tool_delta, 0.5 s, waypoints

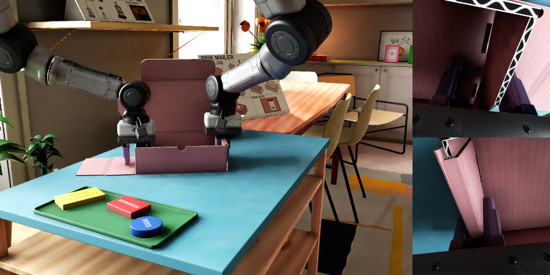R 45 306 1064, 0 100 0, -99 0 -11, 9. L -184 323 1039, 0 100 0, -99 0 -10, 45. Base. Camera 341, 0 25 97, 100 0 0

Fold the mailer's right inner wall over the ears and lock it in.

R500500500500500500491 L500500494
